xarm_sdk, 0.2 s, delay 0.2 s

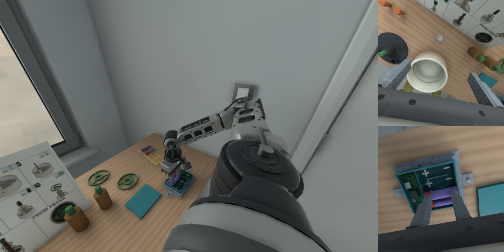R 299 -424 846, 1 0 -100, 15 99 0, 36. L 494 15 1061, 0 0 -100, 15 -99 0, 110. Base. Camera 77 -83 1333, 36 -80 -48, -91 -40 0
right.set_servo_cartesian([298.9, -423.7, 846.2, 179.9, 0.3, 171.4])
right.set_gripper_position(278)
left.set_servo_cartesian([493.8, 14.7, 1061.3, 179.9, 0.1, 8.7])
left.set_gripper_position(850)
base.move(0.0, 0.0, 0.0)

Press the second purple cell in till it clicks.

right.set_servo_cartesian([297.8, -423.6, 831.9, 179.9, 0.4, 171.3])
left.set_servo_cartesian([493.9, 14.7, 1061.3, 179.9, 0.1, 8.7])
base.move(-0.1, 0.0, 0.0)
